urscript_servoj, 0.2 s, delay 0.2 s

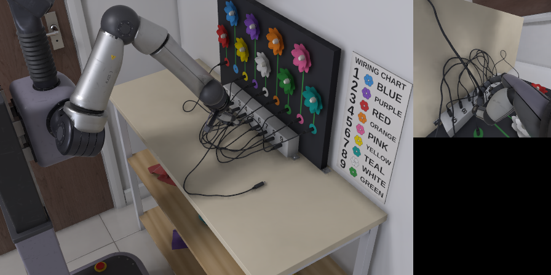R joints 151 -7 -11 117 -95 32 -8, 516 -158 139, 62 -29 -73, -1 93 -37, 1, tips 14 29 90, 19 47 91, 6 37 53, -8 36 47. Torso joints 725. Base. Camera -102 -1156 1013, 36 70 -62, 87 -50 -6
servoj([2.6392, -0.1288, -0.1854, 2.0398, -1.6517, 0.5581, -0.1395])
rq_move(253)
set_thumb([0.014, 0.029, 0.090])
set_index([0.019, 0.047, 0.091])
set_middle([0.006, 0.037, 0.053])
set_ring([-0.008, 0.036, 0.047])
set_torso([0.725])
set_base([0.000, 0.000, 0.0000])

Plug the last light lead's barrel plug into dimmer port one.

servoj([2.6372, -0.1240, -0.1897, 2.0388, -1.6540, 0.5609, -0.1422])
rq_move(255)
set_thumb([0.016, 0.031, 0.089])
set_index([0.017, 0.043, 0.088])
set_middle([0.006, 0.038, 0.052])
set_base([0.000, 0.113, 0.0001])
